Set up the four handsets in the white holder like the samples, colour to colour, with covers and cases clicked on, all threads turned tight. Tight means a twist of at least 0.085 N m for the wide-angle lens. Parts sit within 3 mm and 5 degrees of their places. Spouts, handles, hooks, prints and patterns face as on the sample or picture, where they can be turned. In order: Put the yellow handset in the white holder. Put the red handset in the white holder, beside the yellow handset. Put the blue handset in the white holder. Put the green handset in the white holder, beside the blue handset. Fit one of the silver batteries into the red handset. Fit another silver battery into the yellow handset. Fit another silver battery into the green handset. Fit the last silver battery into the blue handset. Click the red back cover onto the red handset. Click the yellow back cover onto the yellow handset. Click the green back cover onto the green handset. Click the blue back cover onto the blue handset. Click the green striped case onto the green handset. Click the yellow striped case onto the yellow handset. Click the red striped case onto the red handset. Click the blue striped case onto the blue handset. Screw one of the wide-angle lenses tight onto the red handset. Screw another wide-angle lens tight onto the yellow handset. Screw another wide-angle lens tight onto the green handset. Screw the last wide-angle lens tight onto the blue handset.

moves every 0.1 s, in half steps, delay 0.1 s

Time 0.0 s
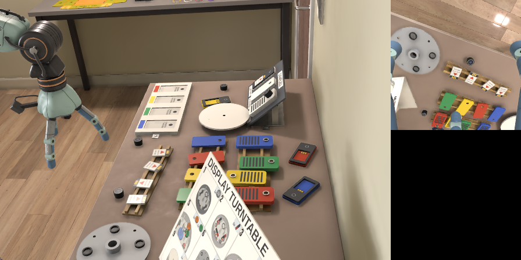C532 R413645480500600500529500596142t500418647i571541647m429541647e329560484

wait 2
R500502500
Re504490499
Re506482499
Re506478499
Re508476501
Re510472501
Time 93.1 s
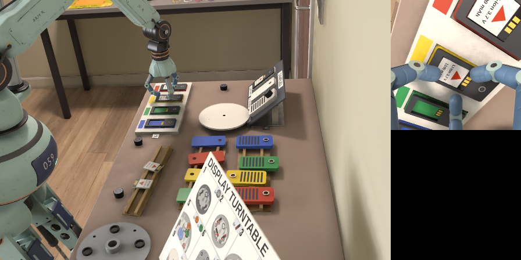C532 R454694626500600500599500489043t500470634i525515633m475515633e414569582

R500484500t500502499i499499499m502499499
R500492500
hold
hold
hold
R499492482500502500500t500498500i501501500m498501500
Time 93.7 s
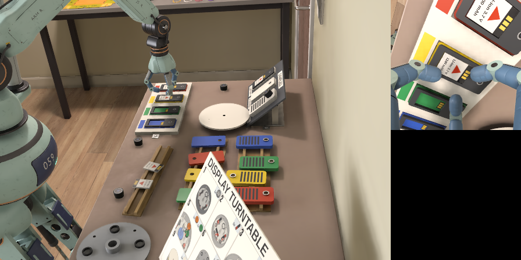C532 R454690626500600500599500489041t500472633i525514632m476514632e413566581

R495480462
R494468436500502500500
R492460418500502500500
R491460408500502500500
R491466402498504500500
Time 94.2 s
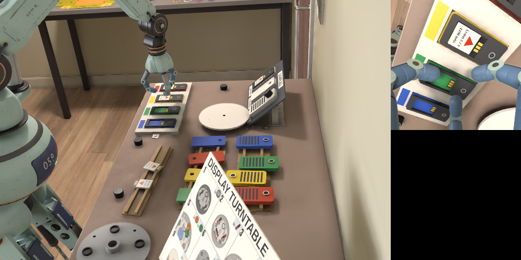C532 R453684613500600500599500488044t500470633i526515633m474515632e411556573

R491474398
R491484396498502502500
R491494394500502502500
R491498394500504500500
R491500396498504500500
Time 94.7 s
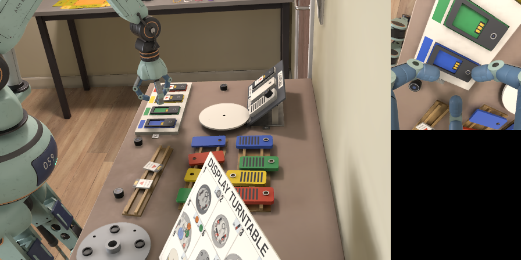C532 R451678584500600501599500485044t500470633i526515633m474515632e409545556

R491500394
R491500396498502500500
R491500394498504500500
R489500394
R489500394498504500500
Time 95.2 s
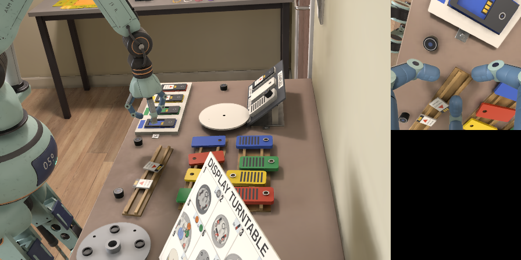C532 R448678555500600500598500482044t500470633i526515633m474515632e408540541

R491500394
R491502394500502500500
R491508396500502500500
R491516398498504500500
R491526400
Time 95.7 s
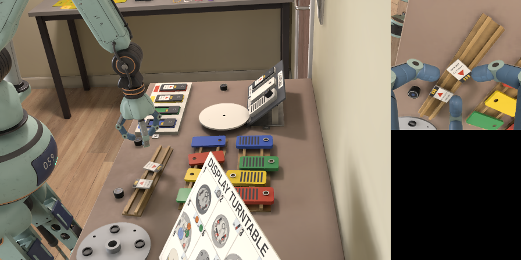C532 R446679526500600501598500480044t500470633i526515633m474515632e407538526

R493532408498502502500
R494530430498502500500
R495524452498502500500
R497512476
hold
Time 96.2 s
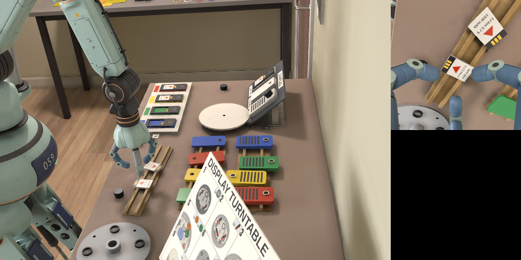C532 R444686504500600500597500477044t500470633i526515633m474515632e412543513

hold
hold
R500516500
R500530500
R500538500
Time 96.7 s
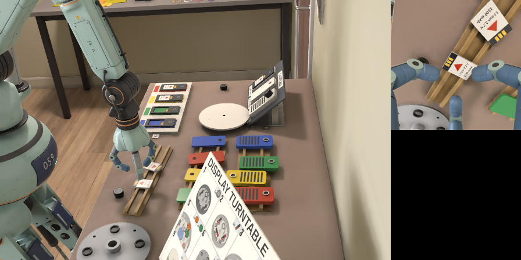C532 R444688503500600500597500477044t500470633i526515633m474515632e413545512

R500540500
R500536500
R500526500
R500514500
hold
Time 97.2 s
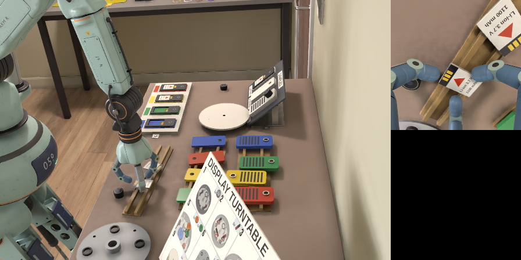C532 R444697503500600500597500477044t500470633i526515633m474515632e419552510

hold
Rt500507500i495497500m505497500
Ri491495500m510495500
Ri496498500
Rt500503500i500501500m500501500
Rt500499499i496499497m503499497
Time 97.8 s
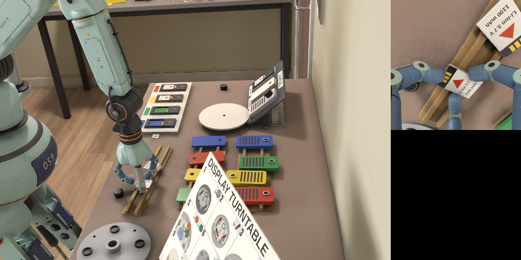C532 R444698503500600500597500477035t500476633i524512634m477512634e419552510

Rt500500498i493497496m505498496
Rt500500499
Ri494498498
hold
hold
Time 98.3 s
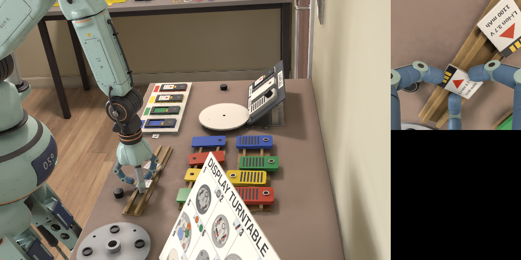C532 R444698503500600500597500477035t500475632i524512633m477512633e420552510

R500480500
R500460504500496500500
R501450524500478500500
R505450544500458500500
R506456560500442500500
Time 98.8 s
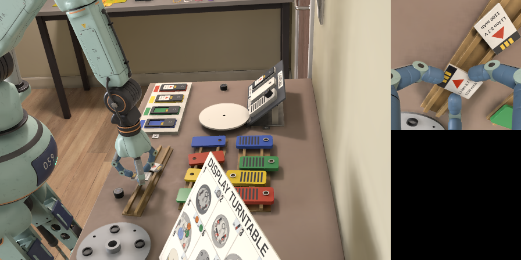C532 R444692504500600500598500480035t500475632i524512633m477512633e415547513

R506462568500434500500
R506464572500430500500
R506468572502430500500
R506478574502430502500i493498497
R508488576500430500500
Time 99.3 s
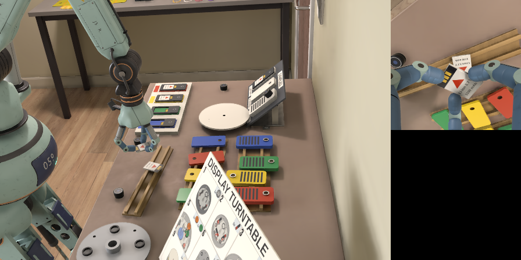C532 R445680524501600500589500545035t500475632i524512633m477512633e408539525

R508494578500430500500
R508498578502432500500
R508500578502432500500
R508500578500430500500
R506500580500430500500
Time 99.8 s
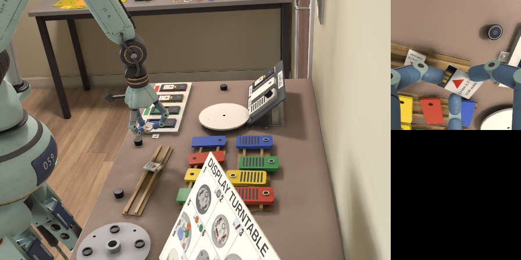C532 R447678545500600500542500591035t500475632i524512633m477512633e408539536

R508500580502430500500
R506502578502430500500
R508502580502430500500m505499498
R508502578502432500500
R506504576500432500500
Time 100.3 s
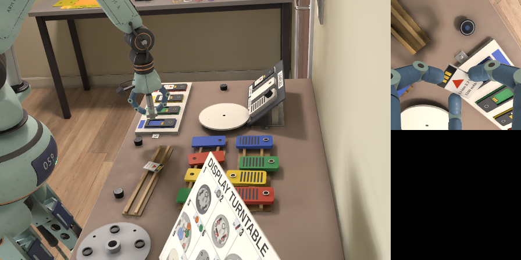C532 R449678568500600500476500597035t500475632i524512633m477512633e408541548

R506514576500430500500
R506526574502430500500
R508532570502430500500
R508534570500430500500
R506534570500432500500
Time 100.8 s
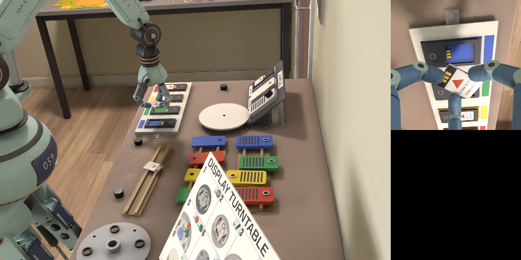C532 R451683588500600500421500561035t500475632i523512633m477512633e411549560

R504532564502436500500
R505526550502448500500
R503518536502466500500
R501508518502482498500
hold
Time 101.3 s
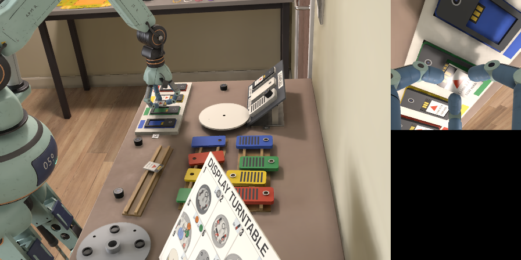C532 R452690603499600500401500515035t500475632i523512633m477512633e414558570

hold
R500500500
R500502500
R500512500498500500500
R500524500496500498500
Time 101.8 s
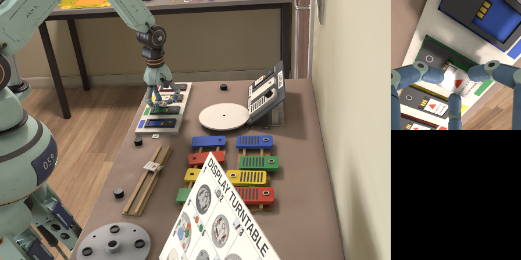C532 R452691604500600500401500510035t500475632i523512633m477512633e414558570

R500524502
R500518502
R500510500
hold
hold
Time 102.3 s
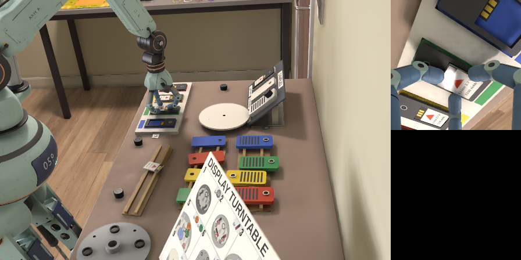C532 R452696605501600499401501510035t500475632i523512633m477512633e416562572

hold
Ri496499498m503499499
Rt500499500i499500500m501500500
R500498500i501501500m499501500
R500494500
R498492500
R496492500
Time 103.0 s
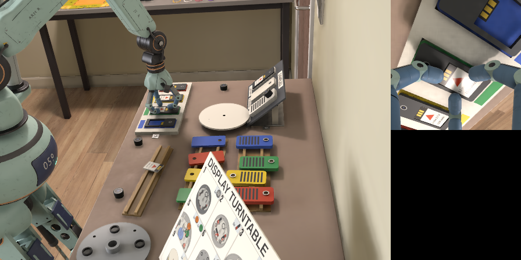C532 R452696604501600499401501510037t500475632i524512633m476512633e416561572

Rt500505500i494498499m505498499
R496498502502500502500
R494500502m505498500
R496502500t500502501i495498500m505498500
R496504500500502500500t500502500
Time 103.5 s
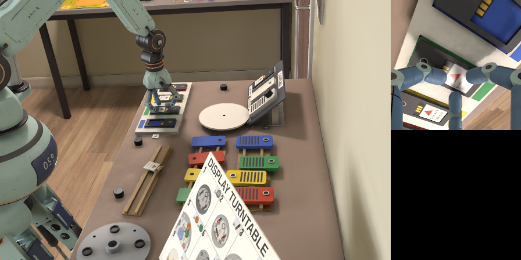C532 R451695605500600499401500510029t500479632i520511633m480511632e415560572

R494504500502502500500t500500501i499500500m501500500
R496506500t500502498i495497497m505497497
R498510500t500502500i499499500m501499500
R500514500t500503498i496497498m504498498
R500516500t500499501i501500501m499501501
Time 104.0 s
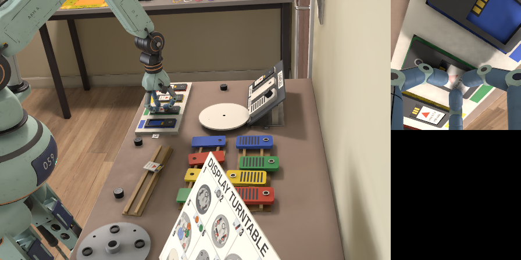C532 R450696605500600500401500511018t500482632i514508631m485508631e415561572

R500520500t500500501i502501502
R498524500i504502503m497502503
R498528500t500498503
R498530500m497501503
R498530498t500500502i500499502m500499502
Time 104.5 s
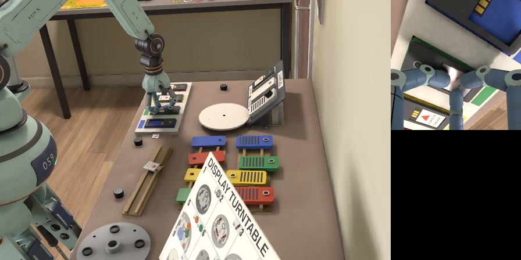C532 R450698605501600501401501511016t500484630i513508629m487509630e416562573

R498530498t500502501i497498500m503497500
R498526500t500501501i498498500m502498500
R498518500t500495503i504502503m496502503
R498504498t500488505i512506505m488506505
R498488498t500486506i514508505m486508505
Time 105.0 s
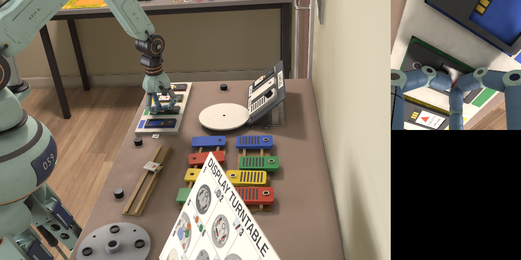C532 R450698605501600501401501511011t500485628i511507627m489506628e416562573

R500476500t500487506i514508505m486508505
R500468500t500493502i508504502m493504502
R500470500t500499500i502501501m498501501
R500480500t500501499m501500500
R500488500t500502499
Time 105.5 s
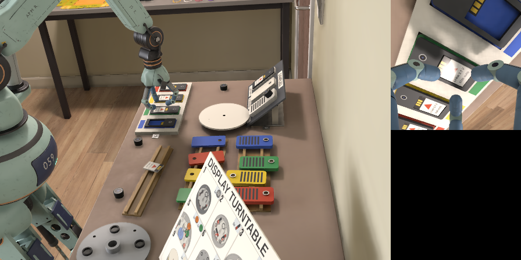C532 R450691605501600500401500511042t500471633i525514633m475514633e414558571

hold
hold
hold
R500492484500502502500t500498500i501501500m498501500
R501482462500506502500
R502470440500508500500
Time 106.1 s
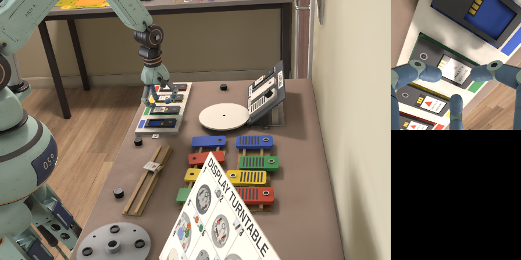C532 R450690603500600500401500512041t500472633i525514633m475515633e413556570

R502462422500510500500
R503458410500512500500
R503462406498514500500
R503474404498514500500
R503486402500512500500
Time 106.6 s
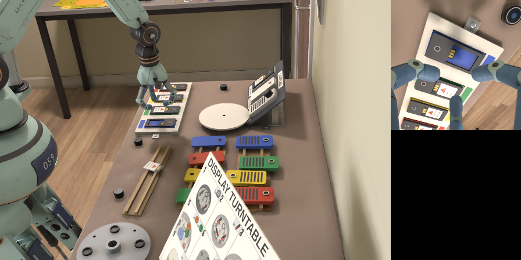C532 R451680582500600501402500522044t500470633i526515633m474515633e410545555

R501494400500512500500
R501498396498512502500
R503500396498512502500
R503504398498512500500
R503508400498514500500
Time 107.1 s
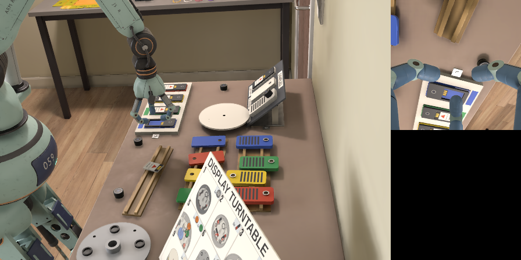C532 R452678554500600501406499533044t500470633i526515633m474515633e410541540

R503514400498514500500
R503526404498512500500
R503532412498510500500
R502528432498510500500
R501520454
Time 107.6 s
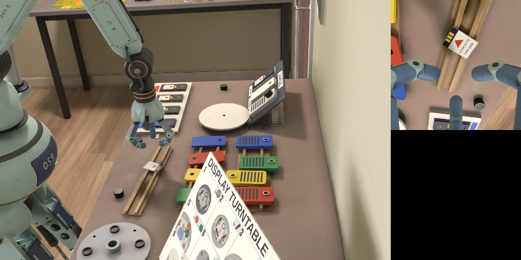C532 R453683527500600501410499544044t500470633i526515633m474515633e413543526

R501512476
R500504494500502498500
hold
hold
R500516500
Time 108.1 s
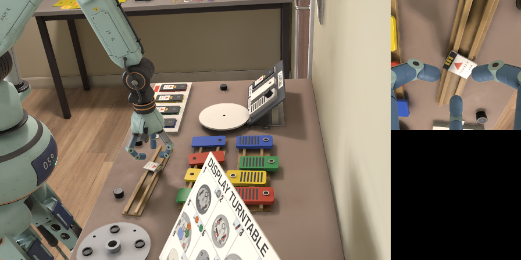C532 R453686521500600501412500547044t500470633i526515633m474515633e415545523

R500530500
R500538498498498500500
R500540498
R502536500
R500528500
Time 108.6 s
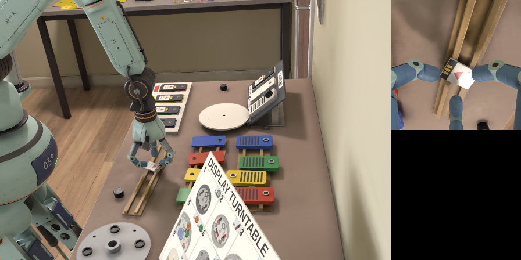C532 R453694521500600500411500547044t500470633i526515633m474515633e420551522

R500516500
hold
hold
R498500500t500506500i494497500m505496500
Ri491495500m510494500
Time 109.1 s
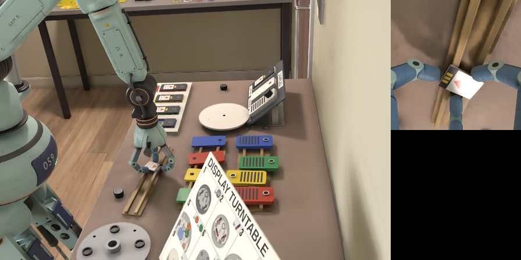C532 R453698521500600500411500546044t500470633i526515633m474515633e423554522

Rt500505500i495497500m505497500
Rt500503500i499500499m501501499
Rt500499499i496499497m505499497
Rt500501498i493497496m507497496
Rt500500499
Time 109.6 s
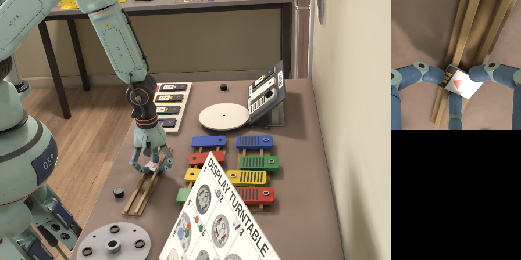C532 R453698521500600500411500546036t500476632i523512634m477512634e423554522

hold
hold
R500480500m507498497
R500460506
R499446526500496500500
R499440550500490502500
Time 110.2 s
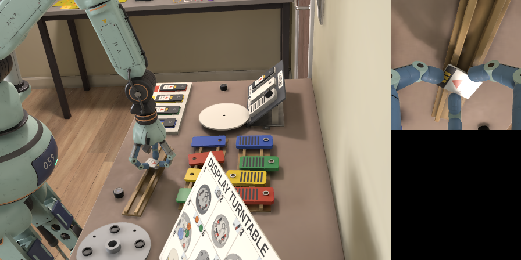C532 R453695521500600500411500547036t500475632i523512633m477512633e420550523

R498440570500486502500
R498448584502486500500
R495464594502484500500
R495480600500484500500
R497492602500484500500
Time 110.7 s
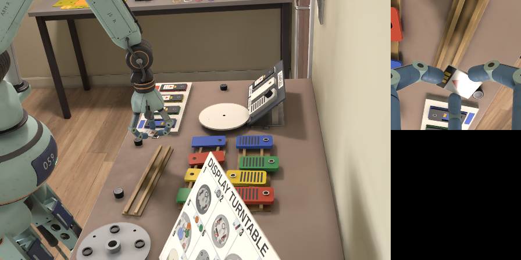C532 R452679541500600500406500535036t500475632i523512633m477512633e410541534

R495500602502484502500
R495516600502484502500
R495532594502484500500
R497544588502486500500
R496550578502486500500
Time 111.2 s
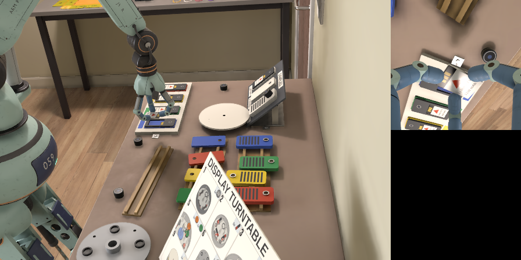C532 R450682568500600499402500520036t500475632i523512633m477512633e411544549

R496542560502488500500
R499530542502492500500
R499514522
hold
R500500500
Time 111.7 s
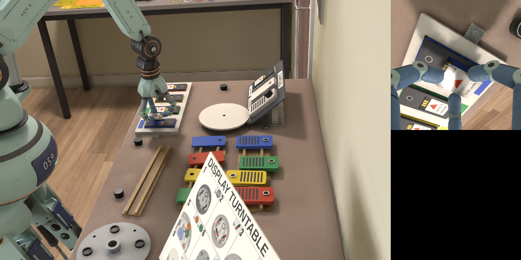C532 R449691583499600500401499511036t500475632i523512633m477512633e415552559

hold
R500502500
R500512498
R500524498500498500500
R500526500
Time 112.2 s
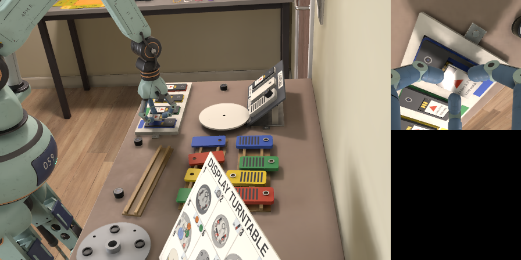C532 R449692583499600500401499512036t500475632i523512633m477512633e416553560

R500520500
hold
R500502500
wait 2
Ri497499499m504499499
Rt500500499i499500500m501500500
